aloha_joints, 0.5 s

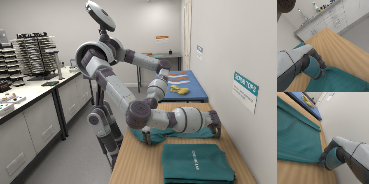R joints 58 40 -61 68 99 -42 -66, 797 -220 24, 23 9 -97, 39 90 18, 0, tips 20 46 154, 30 64 155, 6 63 155. L joints 80 5 -114 106 44 -37 30, 332 -298 25, 0 -1 -100, 1 100 -1, 0, tips 21 -43 154, 30 -64 155, 6 -64 155. Torso joints 558. Base. Camera 436 -1324 763, -13 93 -35, 99 11 -7
[1.397, 0.089, -1.998, 1.845, 0.774, -0.647, 0.532, 0.00, 0.021, -0.043, 0.154, 0.030, -0.064, 0.155, 0.006, -0.064, 0.155, 1.006, 0.697, -1.068, 1.191, 1.729, -0.727, -1.161, 0.00, 0.020, 0.046, 0.154, 0.030, 0.064, 0.155, 0.006, 0.063, 0.155, 0.558, 0.000, 0.000, 0.000]

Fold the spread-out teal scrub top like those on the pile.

[1.398, 0.089, -1.997, 1.846, 0.775, -0.648, 0.533, 0.00, 0.026, -0.084, 0.137, 0.028, -0.038, 0.143, 0.007, -0.053, 0.148, 1.005, 0.693, -1.065, 1.186, 1.734, -0.727, -1.168, 0.00, 0.026, 0.087, 0.136, 0.028, 0.036, 0.142, 0.007, 0.050, 0.148, 0.558, 0.000, 0.000, 0.000]
